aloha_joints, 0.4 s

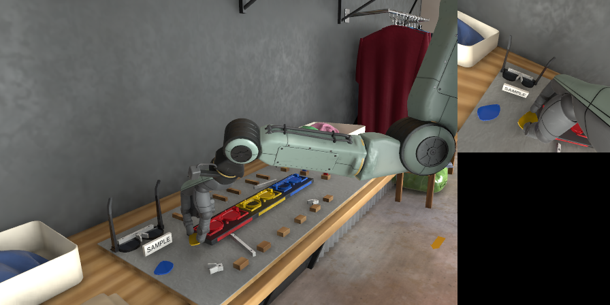R joints -62 10 91 -26 -73 59, 407 469 63, -1 15 -99, 99 13 0, 14, tips 19 33 149, 21 78 151, 8 53 81, -13 50 73. Torso joints 758. Base. Camera -265 715 436, 86 -44 -26, -47 -88 -5
[-1.085, 0.181, 1.581, -0.462, -1.279, 1.033, 0.12, 0.019, 0.033, 0.149, 0.021, 0.078, 0.151, 0.008, 0.053, 0.081, -0.013, 0.050, 0.073, 0.758, 0.000, 0.000, 0.000]

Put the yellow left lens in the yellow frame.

[-0.987, 0.125, 1.678, -0.533, -1.403, 1.172, 0.00, 0.019, 0.038, 0.148, 0.021, 0.072, 0.149, 0.008, 0.053, 0.081, -0.013, 0.049, 0.072, 0.758, 0.000, 0.000, 0.000]
